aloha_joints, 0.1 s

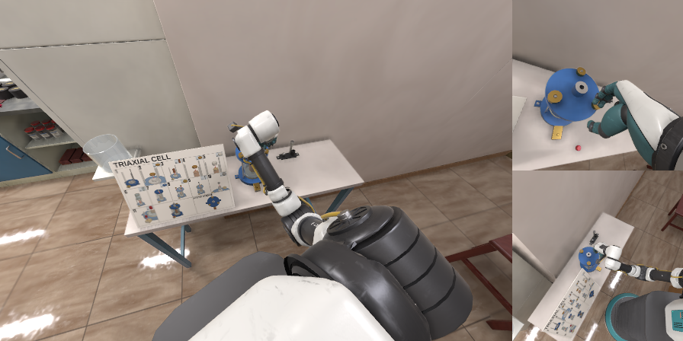R joints 19 16 113 -9 -105 38, 463 -369 223, 0 0 -100, 72 -69 0, 35, tips 15 22 125, 24 71 125, 6 72 125, -10 40 66, -21 39 59. Torso joints 416. Base. Head -35 50. Camera 57 -49 714, 52 -37 -77, -58 -81 0
[0.338, 0.285, 1.980, -0.156, -1.825, 0.661, 0.36, 0.015, 0.022, 0.125, 0.024, 0.071, 0.125, 0.006, 0.072, 0.125, -0.010, 0.040, 0.066, -0.021, 0.039, 0.059, 0.416, 0.000, 0.000, 0.000, -0.618, 0.869]

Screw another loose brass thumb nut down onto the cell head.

[0.283, 0.342, 2.062, -0.007, -1.794, 0.571, 0.37, 0.014, 0.021, 0.125, 0.024, 0.071, 0.125, 0.006, 0.073, 0.125, -0.010, 0.040, 0.066, -0.021, 0.039, 0.059, 0.416, 0.000, 0.000, 0.000, -0.619, 0.869]
